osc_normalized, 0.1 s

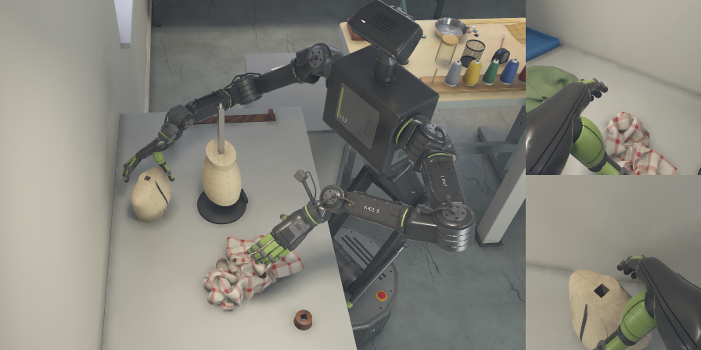R 635 -317 127, 33 52 -79, 84 -54 0, 96, tips 15 -24 117, 21 116 118, 4 118 119, -12 118 116, -28 112 97. L 504 124 245, 21 -57 -79, -94 -34 -1, 96, tips 15 28 114, 21 -122 114, 4 -122 116, -13 -122 112, -28 -117 92. Base. Camera 1084 831 1509, -41 -52 -75, -82 58 4

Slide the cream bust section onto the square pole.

[0.012, 0.025, -0.044, 0.000, 0.000, 0.000, -1.00, -0.001, -0.011, -0.010, 0.000, 0.000, 0.000, 0.000, -0.006, 0.002, 0.000, 0.000, 0.000, 0.000, 0.000, 0.000, 0.000, 0.000, 0.000, 0.000, 0.000, 0.000, -1.00, 0.000, 0.000, 0.000, 0.000, 0.000, 0.000, 0.000, 0.000, 0.000, 0.000, 0.000, 0.000, 0.000, 0.000, 0.000, 0.000, 0.000, 0.000]
